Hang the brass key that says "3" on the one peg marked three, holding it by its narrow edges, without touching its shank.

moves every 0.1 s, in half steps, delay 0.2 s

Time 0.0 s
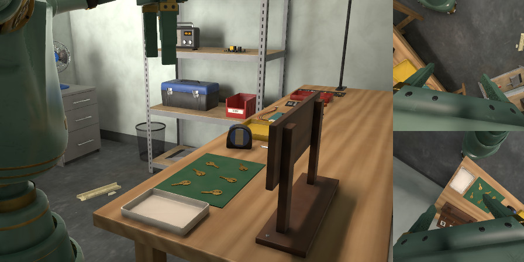C517 R482516395499600500468500595110e451478332 L472518581501600500469500595110e401479589

hold
R500502503500498500500
R502506510500494500493
R507514524500486500500
R514524537500478500493e532488521
R516532550500470500500
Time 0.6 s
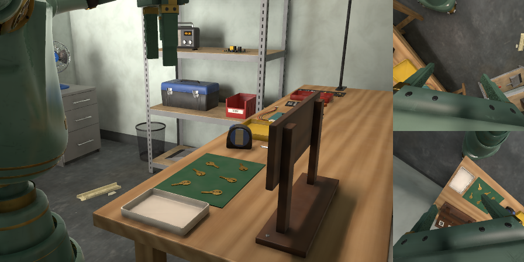C517 R483518398499600500462500592096e453476333 L472518581501600500469500595110e401479589

R520538558501464498494
R522542562501462498500 L498498499
R522544565501460498493
R521544566501460498500
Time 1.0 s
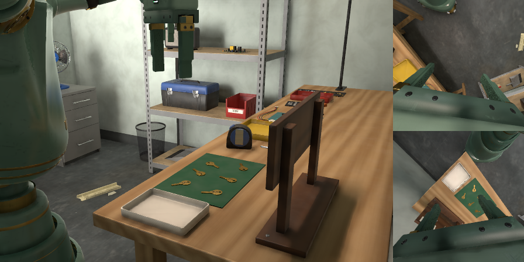C517 R487526409499600499443500582090e463472341 L472518581501600500469500595110e401479589

R522542565503460500493
R521544563503462500500
R522544562501462498494
R520544561501460498500
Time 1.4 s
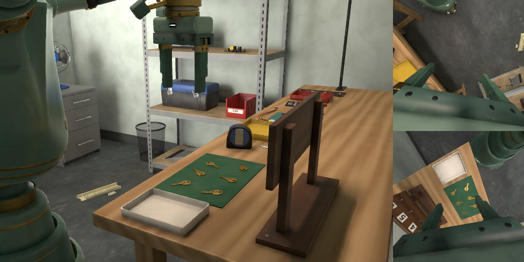C517 R492536424499600499420500560070e475472353 L472517581501600500469500595110e401479589

R520544561501460498493
R520546558503462500500
R518546556503462500493
R518546554501460498500
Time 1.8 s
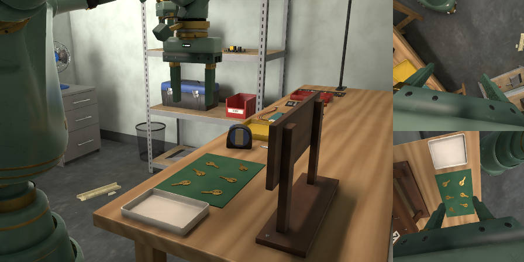C517 R496544434499600499408499539063e484476365 L472518581501600500469500595110e401479589

R517546552501460498494
R516546550501462498500
R517548545501462498493
R517546542501462498500
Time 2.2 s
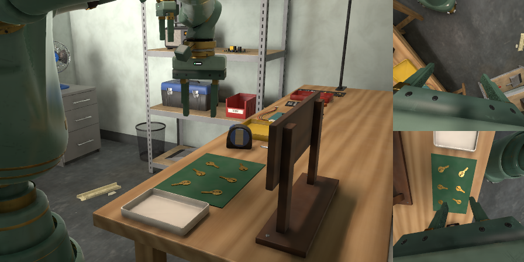C517 R500554445499600499401499511050e490483376 L472518581501600500469500595110e401479589

R514546540501460498500
R512546536501460498500
R510548532501462498500
R510548526501462498500
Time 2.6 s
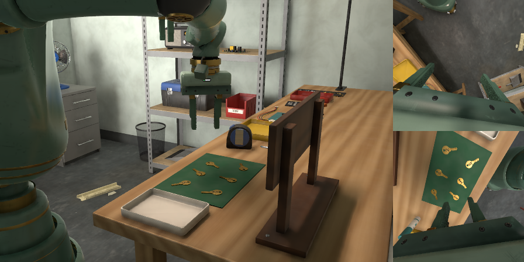C517 R503566455499600500402499479043e492491385 L472518581501600500469500595110e401479589

R508548522501462498500
R506546518501462498500
R505542512501466498500
R504536508501470498500
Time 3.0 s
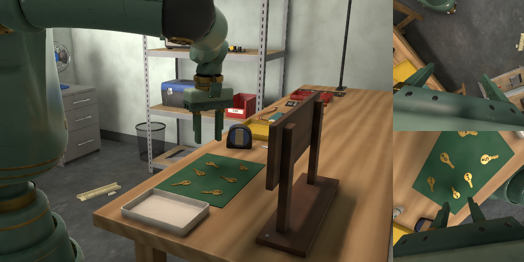C517 R504575459499600500410499457043e493499391 L472518581501600500469500595110e401479589

R502528504500476500500
R499520502500484500500
R499512502501490498500
R500506500501494498500
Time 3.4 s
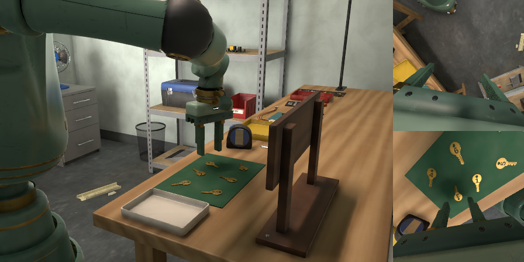C517 R505581460499600500420499441043e492504392 L472518581501600500469500595110e401479589

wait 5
R498498499
hold
hold
R498500499500500500489
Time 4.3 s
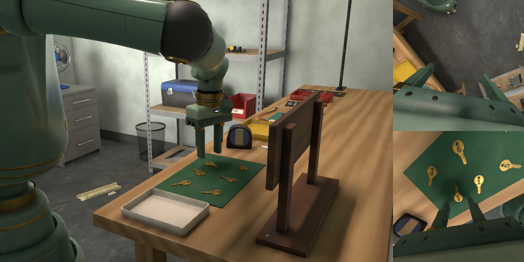C517 R505582460500600500421500439043e492505392 L472518581501600500469500595110e401479589

R498502499
R500508497500502500500
R500516497500504500500
R500522497
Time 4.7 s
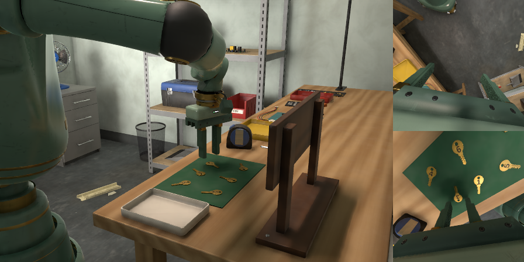C517 R505583460500600500420500439032e492505392 L472518581501600500469500595110e401479589

R501522498
R501518498
R500510500
hold
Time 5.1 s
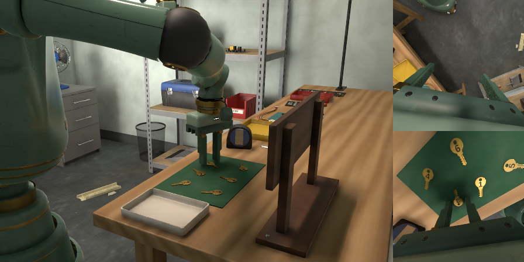C517 R505587459500600500420500441032e491508393 L472518581501600500469500595110e401479589

R497502500
R498500499500500500483
hold
R500500500
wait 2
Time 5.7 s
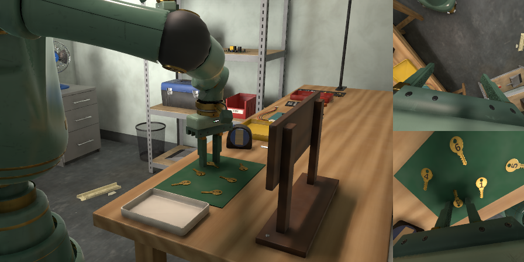C517 R505588459500600500420500441032e491508393 L472518581501600500469500595110e401479589

hold
hold
R498494499
R498486499
R500474500
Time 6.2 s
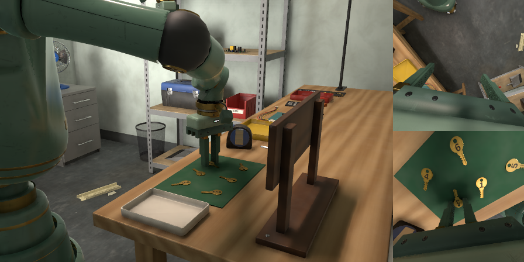C517 R505587459500600500420500441021e491508393 L472518581501600500469500595110e401479589

R500466500
R500468500
R498478499
hold
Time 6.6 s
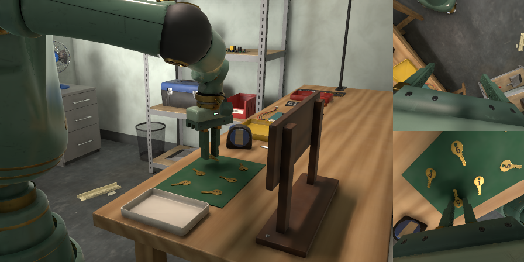C517 R505581459500600500420500441021e492505392 L472518581501600500469500595110e401479589

R500496500
hold
hold
R498498499503504497500
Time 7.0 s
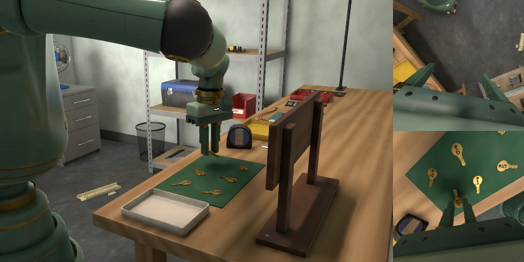C517 R505580459500600500420500441021e492504392 L472518581501600500469500595110e401479589

R500496500504508495500
R502492501509512492500
R503490503514516489500
R504488501518522484500
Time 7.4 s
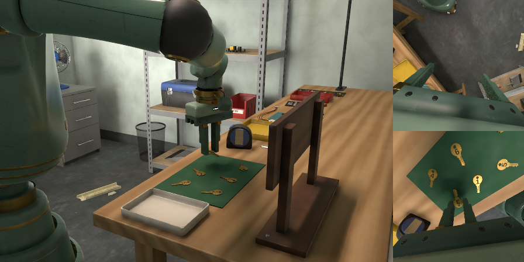C517 R506580460503600503417504445021e492504390 L472518581501600500469500595110e401479589

R507484498520526482500
R508482496521528481500
R509484495522528482500
R511484493522528482500
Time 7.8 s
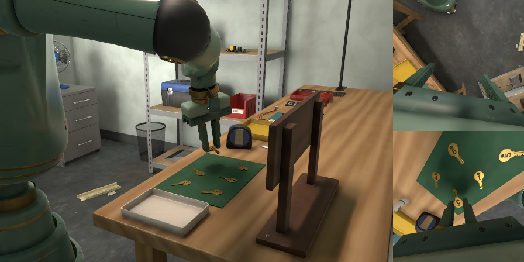C517 R507577459517597515410522462021e490504382 L472518581501600500469500595110e401479589

R510482490521526481500
R510482490521526481500
R512482489521526481500e487504471
R514482486520528482500
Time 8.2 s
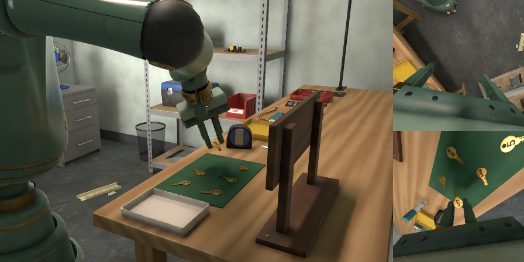C517 R509573458534591525409538485021e488506374 L472518581501600500469500595110e401479589

R514482483520528482500
R514482483521528481500
R514482483521526481500
R516482480521526481500
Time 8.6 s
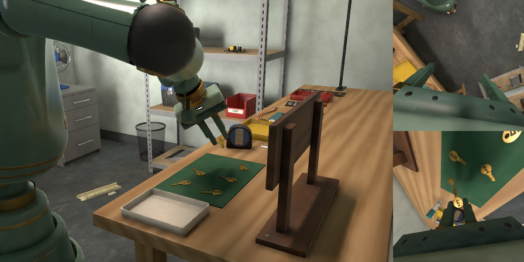C517 R512570455551581529414550510021e485508369 L472518581501600500469500595110e401479589

R516482477521528481500
R516482477521528481500
R516480477521528481500
R516482477521526481500
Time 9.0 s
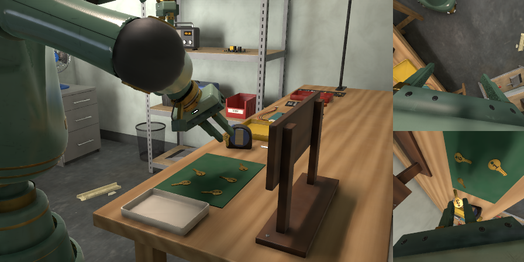C517 R516566450567569529426558534021e481512364 L472518581501600500469500595110e401479589

R515482476521526481500
R516482474521528481500
R517482473521528481500
R517482473521528481500
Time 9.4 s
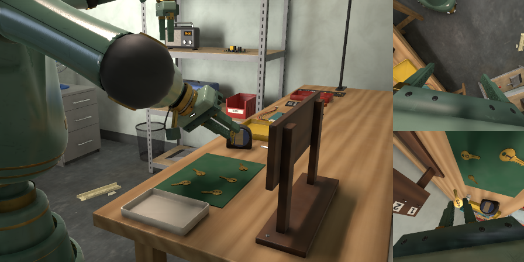C517 R519562445580555524442560556021e478517362 L472518581501600500469500595110e401479589

R517484470521528481500
R517484470521528481500e492520504
R516484471521528481500
R517482473521526481500
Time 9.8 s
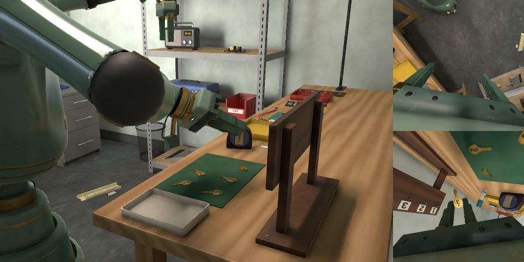C517 R523559439590541514464556575021e475522361 L472518581501600500469500595110e401479589

R517484473521526481500
R516486471521528481500
R513486472521528481500
R516486471518528481500
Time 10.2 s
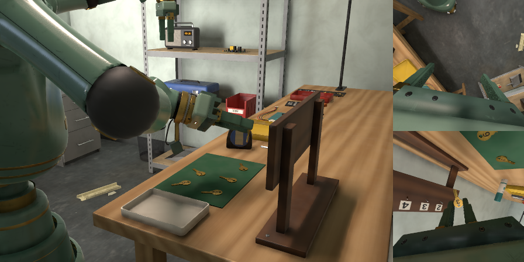C517 R527555433597525498490545589021e473527363 L472517581501600500469500595110e401479589

R514486473518528481500
R514488473521528481500
R512490473521528481500e491528521
R512490473521528481500
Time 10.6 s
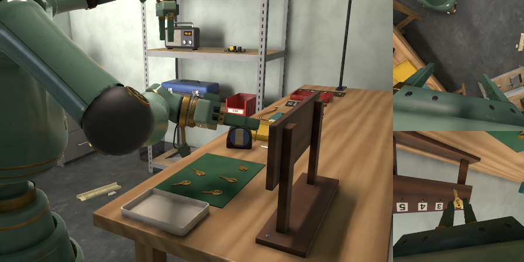C517 R530553428598515484511534594021e470534366 L472518581501600500469500595110e401479589

R513490475521528481500
R512492476520526482500
R512492476520526482500
R515492476520526482500
